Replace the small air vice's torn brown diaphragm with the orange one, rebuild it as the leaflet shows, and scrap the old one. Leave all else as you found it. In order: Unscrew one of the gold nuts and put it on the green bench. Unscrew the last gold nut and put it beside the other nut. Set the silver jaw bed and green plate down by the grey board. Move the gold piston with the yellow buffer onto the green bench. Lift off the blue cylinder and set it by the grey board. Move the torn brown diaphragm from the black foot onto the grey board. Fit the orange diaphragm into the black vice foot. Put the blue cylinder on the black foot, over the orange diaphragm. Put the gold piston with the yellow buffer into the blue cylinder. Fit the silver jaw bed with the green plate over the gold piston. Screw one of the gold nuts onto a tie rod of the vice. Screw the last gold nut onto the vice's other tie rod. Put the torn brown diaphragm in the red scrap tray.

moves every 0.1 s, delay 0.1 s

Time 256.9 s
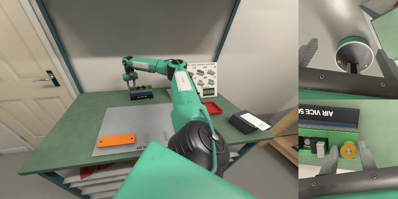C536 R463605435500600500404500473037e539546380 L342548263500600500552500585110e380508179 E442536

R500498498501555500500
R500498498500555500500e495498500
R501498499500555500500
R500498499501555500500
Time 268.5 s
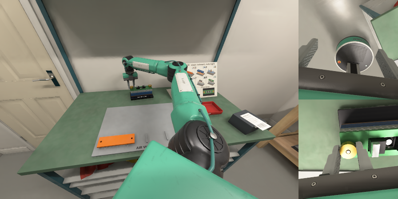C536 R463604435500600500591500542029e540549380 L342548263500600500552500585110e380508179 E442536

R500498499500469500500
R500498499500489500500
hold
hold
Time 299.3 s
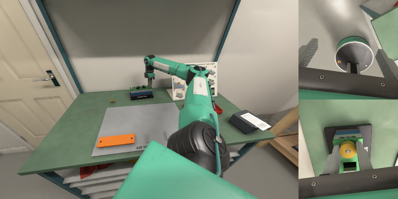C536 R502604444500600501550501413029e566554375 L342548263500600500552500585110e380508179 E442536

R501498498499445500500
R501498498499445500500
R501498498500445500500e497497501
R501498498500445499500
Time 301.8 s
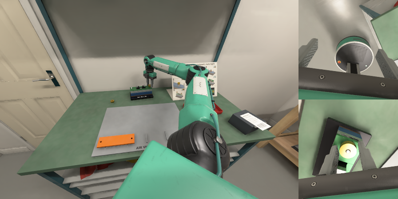C536 R502604443500600500554500416037e566554375 L342548263500600500552500585110e380508179 E442536

R500498499501555500500
R500499498501555500500e498496500
R500499498501555500500
R500497498501555500500
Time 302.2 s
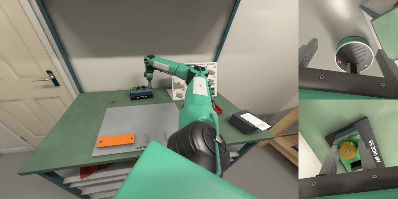C536 R502604443500600500474500404037e566553375 L342548263500600500552500585110e380508179 E442536

R501499498500555500500
R501499499500556500500
R501498499501555500500
R500498499501555500500e497497501
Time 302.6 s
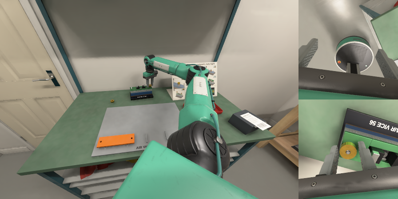C536 R502604444500600500410500455037e566553375 L342548263500600500552500585110e380508179 E442536

R500498498500555500500
R500498498500555500500
R501499499501555500500
R501499499501555500500
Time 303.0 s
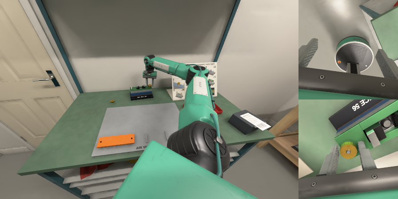C536 R502604443500600500407500537037e566553375 L342548263500600500552500585110e380508179 E442536

R500498498500555500500e496495501
R500498498500555500500
R500497499501555500500
R501499499500555500500
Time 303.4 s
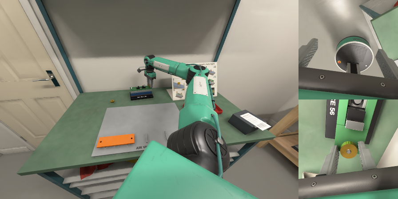C536 R502604443500600500465500594037e566553375 L342548263500600500552500585110e380508179 E442536

R501499499500555500500
R500499498500555500500
R500499498500543500500
R500498498500521500500
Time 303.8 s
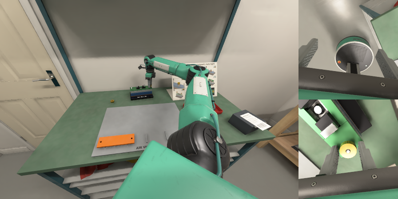C536 R502604444500600500536500593037e566553375 L342548263500600500552500585110e380508179 E442536

hold
hold
R501498499500499500463
hold
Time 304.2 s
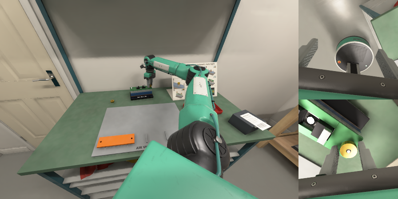C536 R502604443500600500552500585036e566553375 L342548263500600500552500585110e380508179 E442536

R500499498
hold
R500499498500488500500
R500499498500466500500e497497501
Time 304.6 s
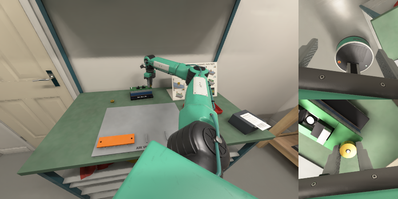C536 R502604444500600500546500589029e566553375 L342548263500600500552500585110e380508179 E442536

R500499498500450500500
R500499498500445500500
R500499498500444500500
R500499498500444500500e497498501
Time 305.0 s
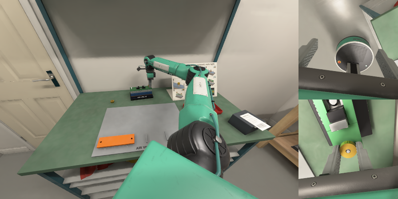C536 R502604444500600500470500595029e566554375 L342549263500600500552500585110e380508179 E442536

R500499498500444500500
R500499497499445500500
R500499497499445500500
R500499497499444500500
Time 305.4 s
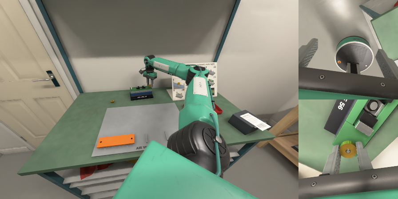C536 R502604444500600501409500541029e566554374 L342549263500600500552500585110e380508178 E442536

R501499497499444500500e496496501
R501499497499444500500
R501499497499445500500
R501499497499445500500
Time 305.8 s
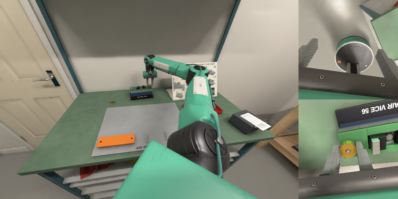C536 R502604444500600501405500470029e566553374 L342548263500600500552500585110e380508179 E442536

R501499497500444500500
R501499497500444499500
R501499497499445499500e496498501
R501499497499445499500
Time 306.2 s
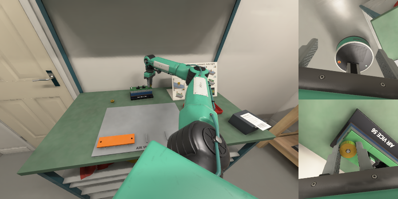C536 R502604444500600501468500405029e566554374 L342548263500600500552500585110e380508178 E442536

R501499497499444500500
R502499498499445500500
R502499498500445500500e497497501
R502499498499444500500
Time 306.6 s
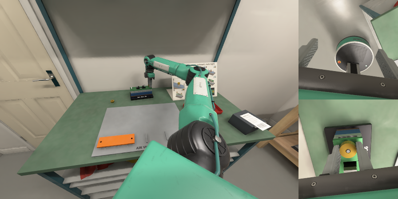C536 R502604444499600501549501413029e566553375 L342548263500600500552500585110e380508179 E442536

R501499498499444499500
R501499498500445499500
R501499498500445499500
R501499498499445499500
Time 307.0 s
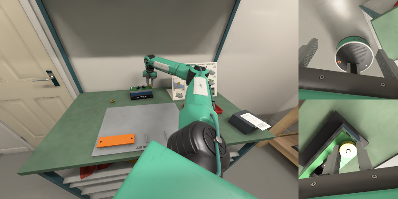C536 R502604443500600501598501478029e566554375 L342548263500600500552500585110e380508179 E442536

R501499498499444499500e495495501
R501499498500445499500
R501499498500458500500
R501499498500479499500
